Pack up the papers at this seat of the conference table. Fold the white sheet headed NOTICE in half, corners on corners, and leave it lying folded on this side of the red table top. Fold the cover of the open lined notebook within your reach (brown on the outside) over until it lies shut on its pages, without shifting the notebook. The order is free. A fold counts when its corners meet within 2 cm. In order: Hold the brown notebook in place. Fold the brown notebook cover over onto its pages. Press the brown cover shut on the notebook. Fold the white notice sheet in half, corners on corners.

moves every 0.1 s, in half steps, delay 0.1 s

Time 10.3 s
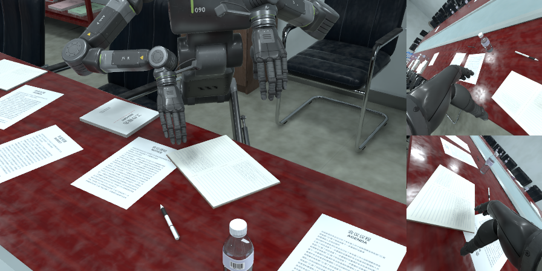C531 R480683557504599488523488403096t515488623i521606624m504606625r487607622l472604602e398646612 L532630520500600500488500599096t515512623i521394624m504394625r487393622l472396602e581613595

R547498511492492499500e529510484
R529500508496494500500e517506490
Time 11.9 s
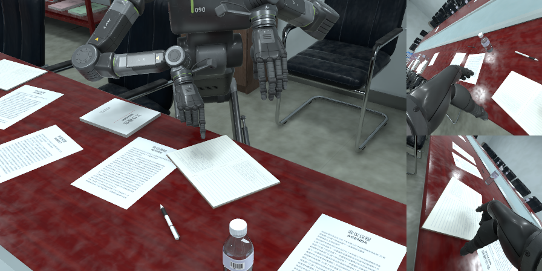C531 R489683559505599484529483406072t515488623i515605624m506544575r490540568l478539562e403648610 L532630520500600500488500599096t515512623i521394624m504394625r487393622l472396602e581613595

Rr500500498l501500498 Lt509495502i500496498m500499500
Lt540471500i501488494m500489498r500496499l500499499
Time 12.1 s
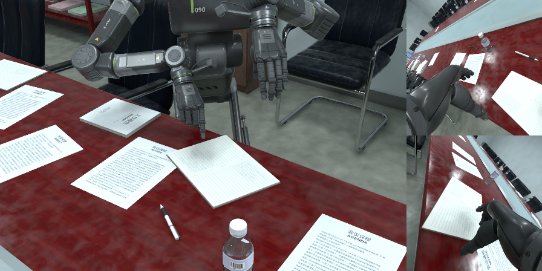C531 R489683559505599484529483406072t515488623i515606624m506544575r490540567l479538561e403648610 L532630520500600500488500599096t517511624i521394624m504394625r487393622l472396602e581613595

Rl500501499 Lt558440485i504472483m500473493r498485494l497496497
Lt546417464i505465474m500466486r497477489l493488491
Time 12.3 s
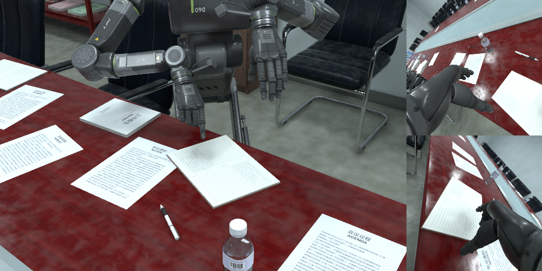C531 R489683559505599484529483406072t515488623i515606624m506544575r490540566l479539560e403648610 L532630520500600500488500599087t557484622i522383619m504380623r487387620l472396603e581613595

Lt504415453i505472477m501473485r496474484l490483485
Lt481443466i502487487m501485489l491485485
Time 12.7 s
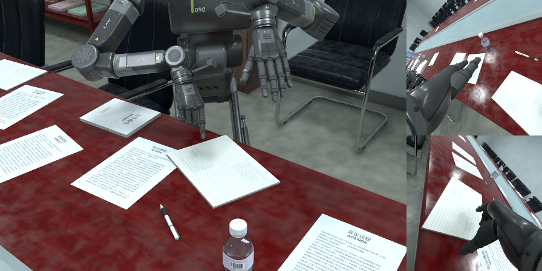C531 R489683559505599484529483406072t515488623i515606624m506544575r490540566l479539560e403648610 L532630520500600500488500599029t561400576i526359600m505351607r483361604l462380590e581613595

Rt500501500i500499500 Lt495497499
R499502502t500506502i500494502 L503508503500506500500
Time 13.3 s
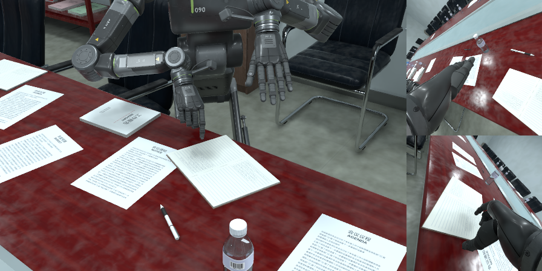C531 R489685559505598483529482406048t515503624i515588623m506544575r490540566l479539560e402649610 L534635521503600499505501600028t556396574i526358599m504347602r482355598l461380589e585617598

R500512500t500511486i500488485 L519540506499534493500
R502512501t501510485i501490488 L519538506499534493500
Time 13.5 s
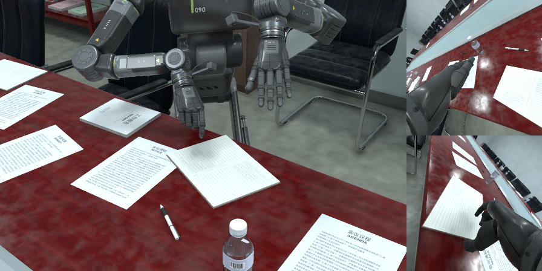C531 R489686559505598483529482406037t516510617i515580613m506544575r490540566l479539560e403649611 L536639521506600498518501598028t556396574i526358599m505347602r482355598l461380589e589619600

R499512502t500504491i501497494 L518538508498534495500
R501512503t500504495i500499498 L518538508498536495500
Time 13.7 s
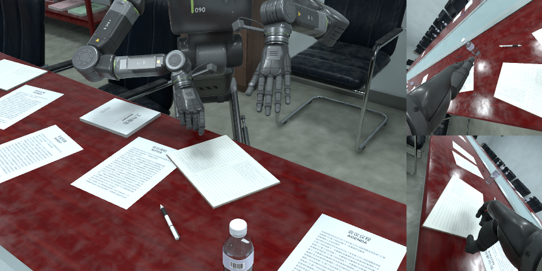C531 R489687559505598483529482406030t516515608i516576608m506544575r490540566l479539560e403649611 L538643521508600496530501595028t556396574i526358599m505347602r482355598l461380589e592622602

R499512502t500504498i500498499m500500499l500500499 L518540508498536495500
R499512502t500500499i500499500l500499500 L519540506498534495500
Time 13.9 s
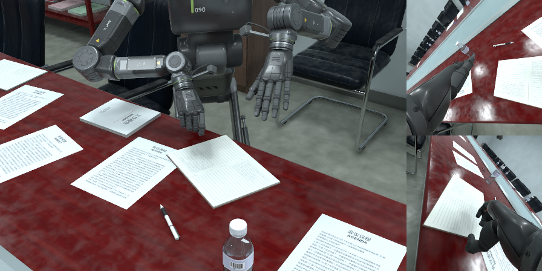C531 R489688559505598483529482406028t516517607i516576607m506544574r490540566l478539560e403650612 L541647522509599494543501590028t556396574i526358599m505347602r482355598l461380589e594624604

R500512500t500501500 L519540506499534493500
R500512500 L519540506499534493500
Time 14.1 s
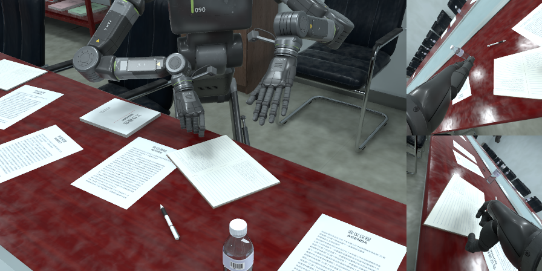C531 R489689559505598483529482406028t516517607i516575607m506544574r490540566l478539560e403650612 L543651522511599493554500584028t556396574i526358599m505347602r482355598l461380589e596625605

R501512503l501500500 L517542507498534495500
R499512502 L519542506498534495500
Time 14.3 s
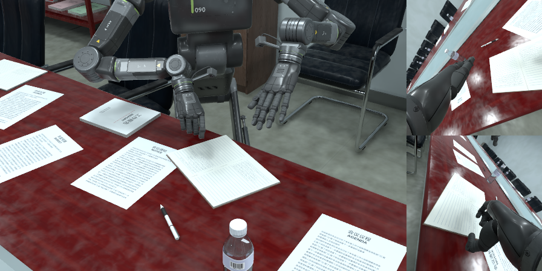C531 R489691559505598483529482406027t516518607i516575607m506544574r490540566l479539560e403651612 L544656523512599490565499576028t556396574i526358599m505347602r482355598l461380589e598627607

R499512502 L519542506497534492500
R499514502 L518544508497534492500
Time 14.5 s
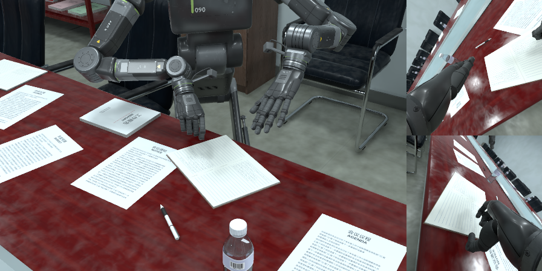C531 R489692559505598483529482406026t516518607i516575607m506544574r490540566l479539560e403651613 L547660523513598488574498567028t556396574i526358599m505347602r482355598l461380589e599628608

R499514502 L518546508499534493500
R500512500 L519548506498534495500
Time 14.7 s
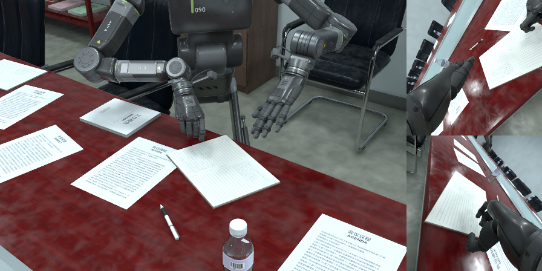C531 R489693559505598483529482406026t516518607i516575607m506544574r490540566l479539560e403652613 L549665524514598485582497557028t556396574i526358599m505347602r482355598l461380589e599630609

R500512500 L519550506498536495500e502506505
R501512503 L518560508499536493500
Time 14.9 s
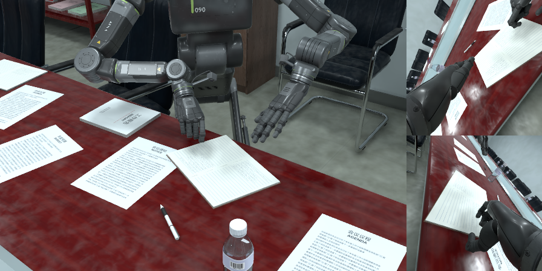C531 R489694559505598483529482406026t516518607i516575607m506544574r490540566l479539560e403652614 L551670524514598483589495546028t556396574i526358599m505347602r482355598l461380589e600631610

R501512503 L518568508499534493500
R499514502 L515586506498528495500
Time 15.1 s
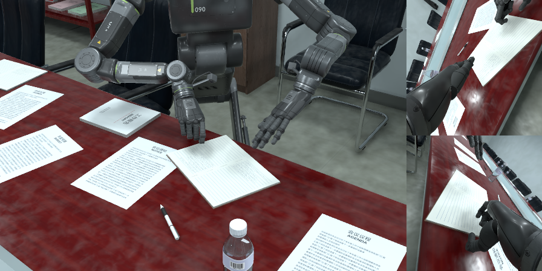C531 R489695559505598483529482406026t516518607i516575607m506544574r490540566l479539560e403652614 L553677525514597481594493534028t556396574i526358599m505347602r482355598l461380589e599632611

R500514500 L510598502499518497500
R500510500 L504590502499508497500
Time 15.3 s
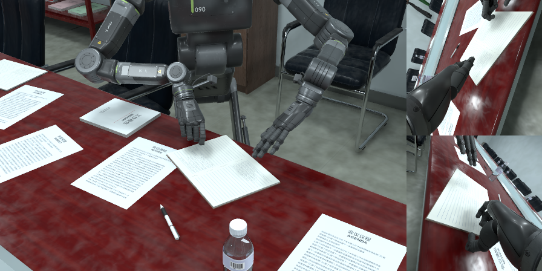C531 R489697559505598483529482406026t516518607i516575607m506544574r490540566l479539560e403653614 L554688525514597479596492527028t556396574i526358599m505347602r482355598l461380589e596636611

R499508502 L501568503
L501538503
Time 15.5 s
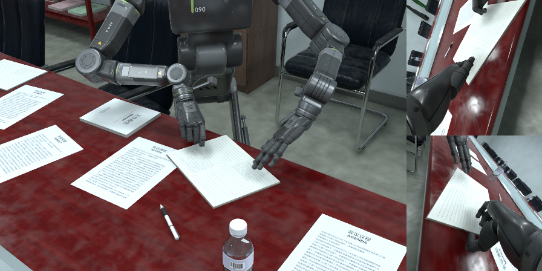C531 R489698559505598483529482406026t516518607i516575607m506544574r490540566l479539560e403653615 L554696525514597479596492526028t556396574i526358599m505347602r482355598l461380589e594639612

L499516502500500500500
hold
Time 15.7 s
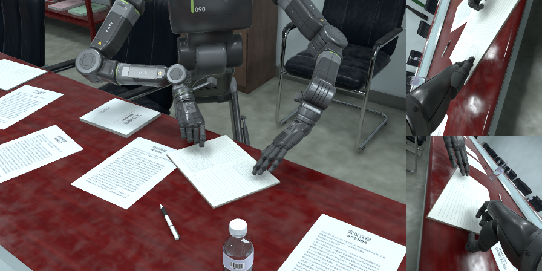C531 R489698559505598483529482406026t516518607i516575607m506544574r490540566l479539560e403653615 L554697525514597479596492526028t556396574i526358599m505347602r482355598l461380589e594640612

hold
L502500501
L504512502
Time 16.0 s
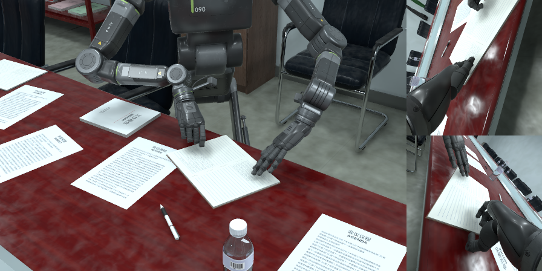C531 R489698559505598483529482406026t516518607i516575607m506544574r490540566l479539560e403653615 L554698525514597479596492526028t556396574i526358599m505347602r482355598l461380589e593640612

L507526503
L507532505
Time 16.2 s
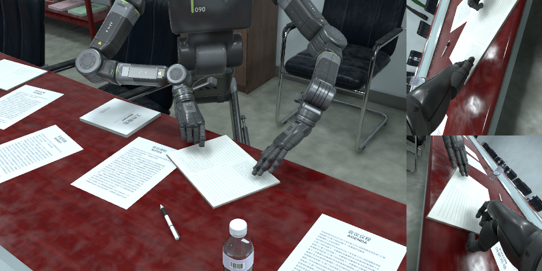C531 R489698559505598483529482406026t516518607i516575607m506544574r490540566l479539560e403653615 L555699525514597479596492526028t556396574i526358599m505347602r482355598l461380589e593640612

L505526504i501499498
L503524503
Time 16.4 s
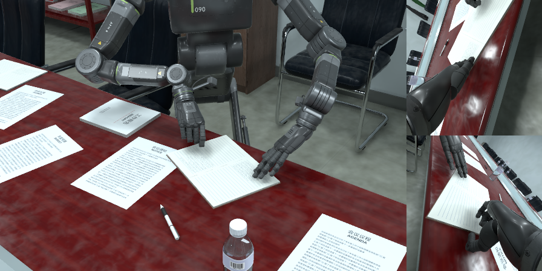C531 R489698559505598483529482406026t516518607i516575607m506544574r490540566l479539560e403653615 L555701526513597478596493526030t556396574i525356596m504345600r482355598l461380589e593641612

Li502504504
L501518503i503502501m501503503
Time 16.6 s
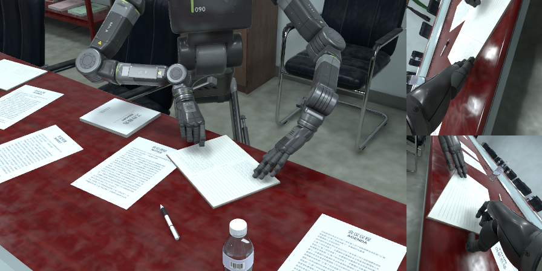C531 R489698559505598483529482406026t516518607i516575607m506544574r490540566l479539560e403653615 L555702526511597478596495526031t556396574i525355596m504345599r482355598l461380589e593642613

Li503505504m501503504
Li503502500
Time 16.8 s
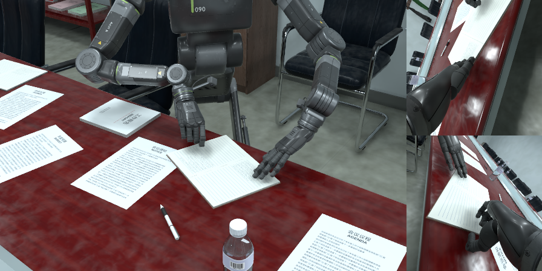C531 R489698559505598483529482406026t516518607i516575607m506544574r490540566l479539560e403653615 L555702525511597477596495526031t556396574i525356596m504345600r482355598l461380589e593642613

Li503505504m501503504
Li503503501
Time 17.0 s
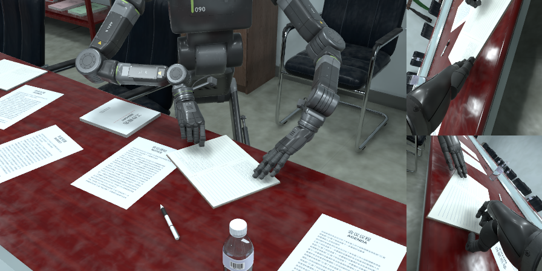C531 R489698559505598483529482406026t516518607i516575607m506544574r490540566l479539560e403653615 L555702525511597477596496526031t556396574i526355595m504344599r482355598l461380589e593642613

R503504499 L503518503i503502501m501504505
R503508497 L503520503i503505504
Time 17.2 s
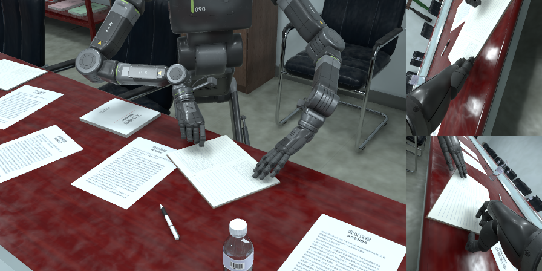C531 R489698559505598483529482406026t516518607i516575607m506544574r490540566l479539560e404653615 L555702525511597477596496526031t556396574i526355594m504344599r482355598l461380589e593642613

R506512496 L502520505m501505506
R506512496 L502520505i503504505
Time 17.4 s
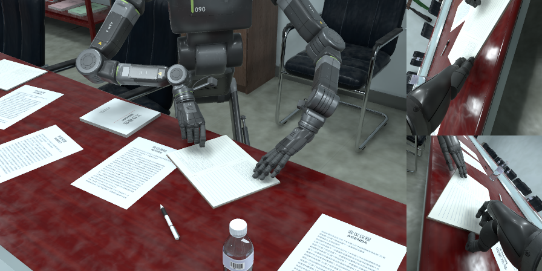C531 R489699559505598483529482406026t516518607i516575607m506544574r490540566l479539560e404654615 L555703525510597477596496526032t556396574i526355593m504343598r482355598l461380589e593642613

R506508496 L503522503
R506504492 Li503504506m501507508
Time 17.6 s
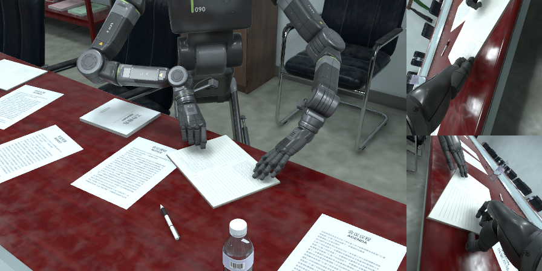C531 R490700559505598483529482406026t516518607i516575607m506544574r490540566l479539560e405654615 L555703525510597477596496526032t556396574i527354592m504343598r482355598l461380588e593642613

R505502489 L502522505m501508509
R505502487e505496489 Li503505507m501509510
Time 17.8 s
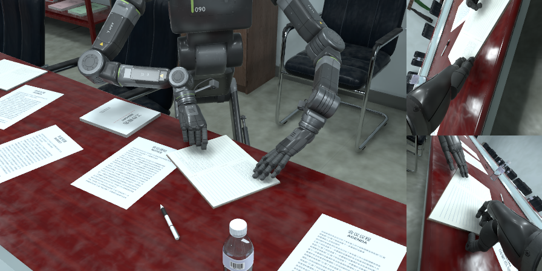C531 R491700558505598483529482406026t516518607i516575607m506544574r490540566l479539560e406654614 L555703525510597477596497526032t556396574i527354592m504343598r482355598l461380588e593643613

R507502488 Li503506507m502510511
R499502502t501501499 L503524503i504506508m502510511
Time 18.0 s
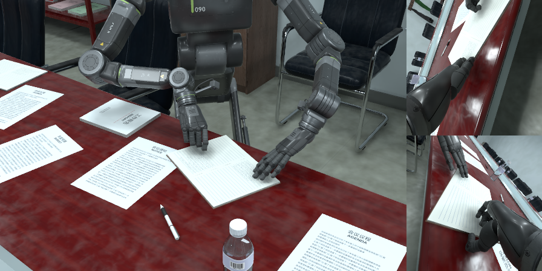C531 R491700557505598483529482406028t515517607i516575607m506544574r490540566l479539560e406654613 L555703525509597477596497526032t556396574i526354593m503344598r482355598l461380588e593643613

Li504507509m503511511
Rt501502499 Lm502511512
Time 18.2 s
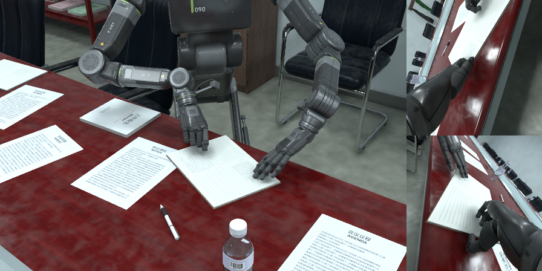C531 R491700558505598483529482406027t516518607i516575607m506544574r490540566l479539560e405654614 L555703525509597477596498526032t556396574i526354594m504344599r482355598l461379588e593643613

Rt500501500 Li504507508m502511512
Li504508508
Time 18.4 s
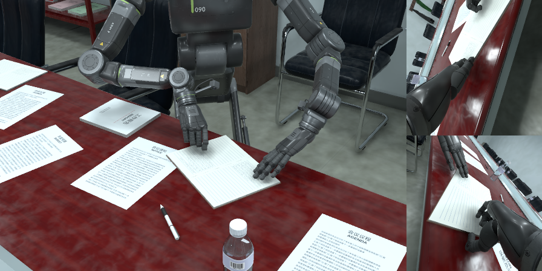C531 R491700558505598483529482406026t516519606i516575607m506544574r490540566l479539560e406654614 L555703525508597476596498526031t556396574i526355595m504345600r482355598l461379588e593643613

Lm502512512
R501500498
R502496496 Li504508508m502512512
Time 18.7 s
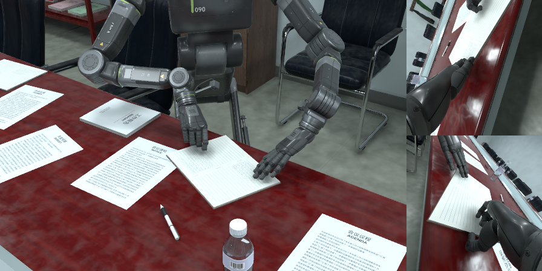C531 R491700558505598483529482406026t516519606i516575607m506544574r490540566l479539560e406654614 L555703525508597476596498526030t556396574i527355595m504346601r482355598l461379588e592643613

R502488494498500499500 L506528507i504508508
R502476494493500497500 Li504508508
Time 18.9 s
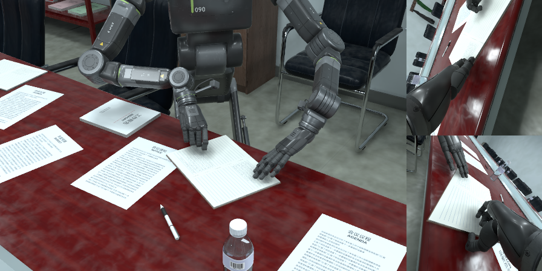C531 R491699557505598483529482406026t516518607i516575607m506544574r490540566l479539560e406654613 L555703525508597476597498526030t556396574i527356596m504346601r482355598l461379588e592643613

R502464494487500495500 Li504508509m503512512
R503452493481500494500t500501499
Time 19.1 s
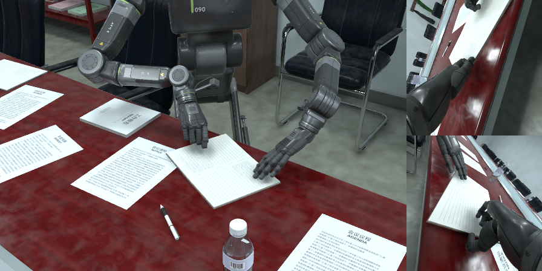C531 R491696557506598480529479407027t516518607i516575607m506544574r490540566l479539560e405653614 L555703525508597476596499526030t556396574i527356596m504346601r482355598l461379588e593643613

R507442488475502492500
R513434479473502491500
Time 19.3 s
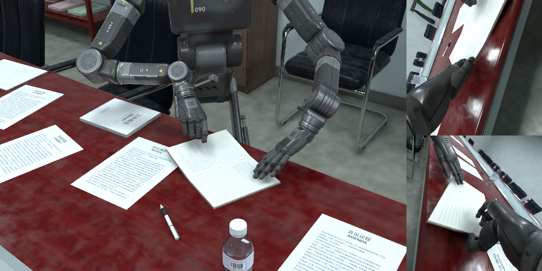C531 R491690556509596472528471409027t516518607i516575607m506544574r490540566l479539560e404653615 L555703525508597476596499526030t556396574i526356596m504346602r482355598l461379588e593643613

R517428470471500492500
R521428461469500491500 Lm503512512
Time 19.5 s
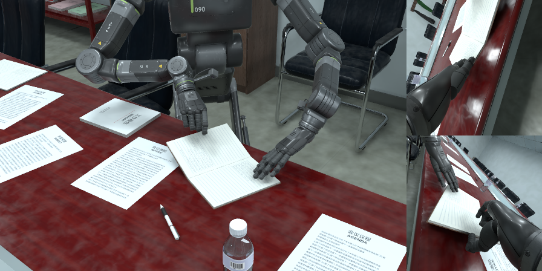C531 R493683554512592463527461412027t515517606i516575607m506544574r490540566l479539560e404653614 L555702525508597476596499527030t556396574i526356596m504346602r482355598l461379588e592643613

R525438456470500489500
R528446449472502490500t501501500e522502483
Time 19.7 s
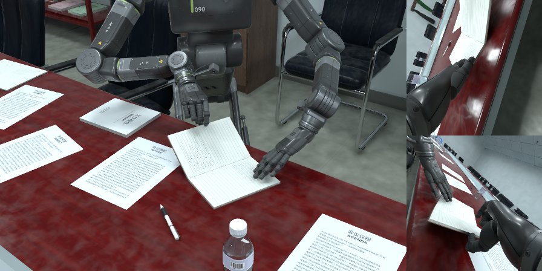C531 R495674550515587453525451417027t516518606i516575607m506544574r490540566l479539560e406654613 L555702525508597476596499527030t556396574i526356596m504346602r482355598l461379588e592643613

R530458445471502492500e527502483
R532468444469500491500 Li505508508
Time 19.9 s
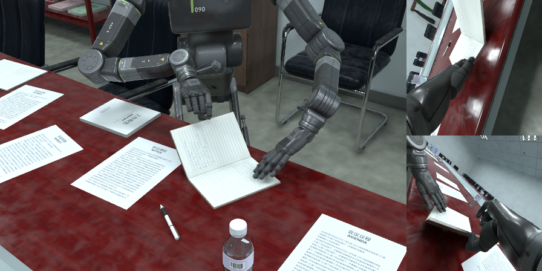C531 R498668545517581444523442422025t516519606i516575607m506544574r490540566l479539560e408653611 L555702525508597476596499527030t556396574i526356596m504346602r482355598l461379588e592643613

R528480449471500492500
R525492456473500491500t501498501 Li505509508
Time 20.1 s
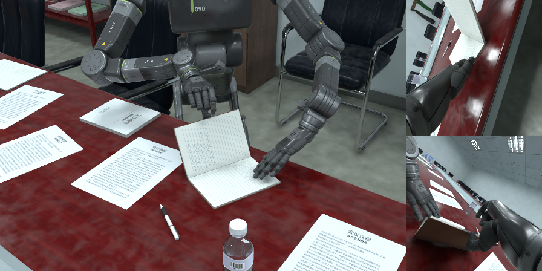C531 R501663539520574436521433429024t516521605i516575607m506544574r490540566l479539560e411654610 L555702525508597476596499527030t556396574i527356596m504346602r482355598l461379588e592643613

R519498465477500493500t501496501
R510498481484500496500t500498500
